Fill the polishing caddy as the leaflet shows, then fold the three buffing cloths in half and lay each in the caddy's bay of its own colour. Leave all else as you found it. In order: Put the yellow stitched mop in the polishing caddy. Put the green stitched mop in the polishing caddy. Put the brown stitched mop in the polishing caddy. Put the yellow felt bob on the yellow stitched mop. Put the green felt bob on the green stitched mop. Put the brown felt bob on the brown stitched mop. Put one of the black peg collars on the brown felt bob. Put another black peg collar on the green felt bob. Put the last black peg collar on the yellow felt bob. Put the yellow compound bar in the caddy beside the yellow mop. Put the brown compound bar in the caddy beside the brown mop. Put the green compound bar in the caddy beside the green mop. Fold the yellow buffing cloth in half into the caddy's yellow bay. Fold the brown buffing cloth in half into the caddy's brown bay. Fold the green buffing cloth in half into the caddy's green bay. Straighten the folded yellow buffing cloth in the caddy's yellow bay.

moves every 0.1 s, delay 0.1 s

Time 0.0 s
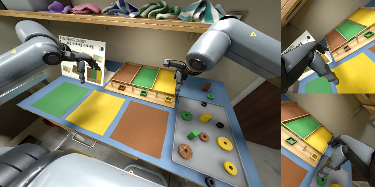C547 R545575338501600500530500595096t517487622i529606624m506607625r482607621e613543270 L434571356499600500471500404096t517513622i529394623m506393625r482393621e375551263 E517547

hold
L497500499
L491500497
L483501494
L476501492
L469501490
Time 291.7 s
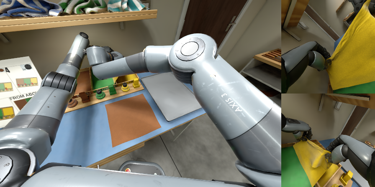C549 R462583389491591540556472578000t518545621i524558625m506552623r486543557e530530305 L444595428529589535422543454000t519454620i525439625m506440625r487446621e425561316 E505549

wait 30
R502501500 L502501500500499500500
R504503501500501499500 L503503501
R506505503499502499500 L504505502
R507506503499502499500 L506506503500499500500
R509507503499502499500 L507508503
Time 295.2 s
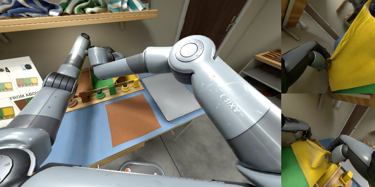C549 R464585390493592539558472577000t518545621i524558625m506552623r486543557e530531306 L446597429529589535423543453000t519454620i525439625m506440625r487446621e426562317 E505549

R510508504498503499500 L508508503500499501500
R511508505498503500500 L509507503501498501500
R510509504498503500500 L508507503
R510509504498503500500 L508508503500499500500
R510508504497503500500 L508506503500499500500
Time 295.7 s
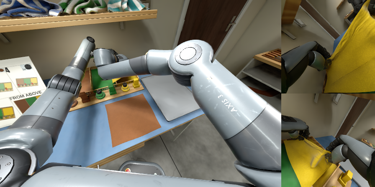C549 R470590393495593536561474574000t518545621i524558625m506552623r486543557e532534307 L450601431527589536424543451000t519454620i525439625m506440625r487446621e429564317 E505549

R511508504497503500500 L508507503501498501500
R510508504498503500500 L508506503
R510508504498503501500 L507507503
R510508505498503501500 L508505503500498500500
R511508505497503502500 L508505502500498501500
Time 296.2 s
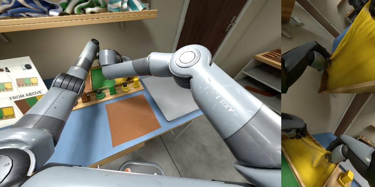C549 R475595395496595532566478572000t518545621i524558625m506552623r486543557e533537308 L454605433525589538425543449000t519454620i525439625m506440625r487446621e432565317 E505549

R510508504496503502500e501502501 L507506502501499501500
R510508505496504503500 L507505503501499500500
R511508505495504503500 L507505503500498500500
R511509505495503504500 L508504503500498501500
R511508505495503504500 L507504503
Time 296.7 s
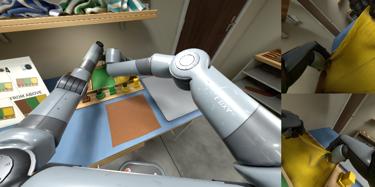C548 R481599397493597525571487569000t518545621i524558625m506552623r486543557e534539308 L458608434523589539426542448000t519454620i525439625m506440625r487446621e434566318 E505549

R511508505494503504500 L507504503501499501500
R511508504494503505500 L507503502
R509508504495503505500 L506504501500499500500
R509507504495503504500 L506502502500498500500
R506505503496502503500 L504502502
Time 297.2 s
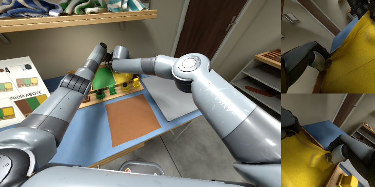C549 R486605400485598515576501565000t518545621i524558625m506552623r486543557e536543309 L461610436522589540427542446000t519454620i525439625m506440625r487446621e437566318 E505549

R504503502497502502500 L502501501
L502499500501500500500
hold
hold
hold
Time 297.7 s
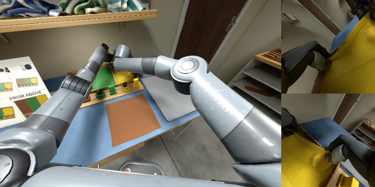C549 R487605400484598512577505564000t518545621i524558625m506552623r486543557e536544309 L462610436521589541427542446000t519454620i525439625m506440625r487446621e437566318 E505549

R501500500
R501500500500500501500
R500502500 L500500500500500501500
R500503499499500501500
R499505498498500501500 L500500500500500501500
R499506498498500502500
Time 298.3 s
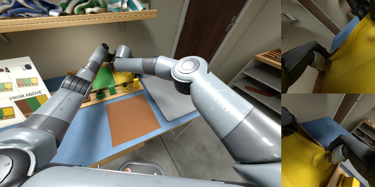C548 R487606400483598512577506564000t518545621i524558625m506552623r486543557e536544309 L462610436520589541427542446000t519454620i525439625m506440625r487446621e437566318 E505549

R498507498498500502500 L500501499500500501500
R498506498498500502500 L500501499500500502500
R497506497 L499501500499499502500
R496508497498500502500 L499501500499499502500
R494509496
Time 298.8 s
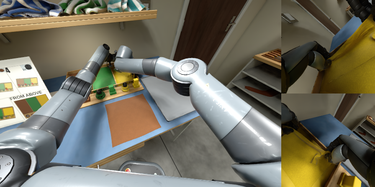C548 R487608400480598509576510564000t518545621i524558625m506552623r486543557e536546309 L462611436517590541426539445000t519454620i525439625m506440625r487446621e436568318 E505549

R493510494498499502500 L498502500500500502500
R491510493
R489511492498499502500 L498501500499500501500
R487511492498499503500 L497501500498500502500
R492503497t504527485m500487493
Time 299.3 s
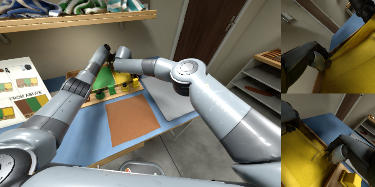C548 R483611397478597507575513565000t518545621i524558625m506552623r486543557e535547309 L461611436515591540425536445000t519454620i525439625m506440625r487446621e436568317 E505549

R495500496500499501500t502521490i498481493m500491495r500501499 L501499499499501502500
R496500496t501514494i499485495m500494497r500501498
R497500498t501511496i499487495m500496498r500501499
R497500498500500501500m500495498 L499501500500500501500
R498500499i499487495r500500501e501494499
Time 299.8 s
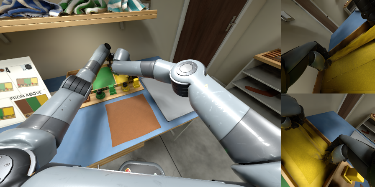C548 R481611396476597507575514565000t518545621i524558626m506552623r486544555e536546309 L461611435513591538424534445000t519454620i525439625m506440625r487446621e437567318 E505549

Re500496499
Le497498500
L500500500
Rr500499500
hold
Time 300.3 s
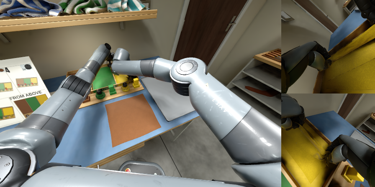C548 R481611395476597507574514565000t518545622i524558626m506552623r486544556e535545309 L460611435512592538423533445000t519454620i525439625m506440625r487446621e436567318 E505549

hold
hold
R500501500
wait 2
R501501501 L501500500500500499500
R502501502499501501500t500508497i499489496m500497498r500500502 L501499500501500497500t502476487i498521491m500511495
R503500502498501503500t499498500i500496498m500503500r500499505 L501499501501500496500t501484492i499517493m500509496r500499500
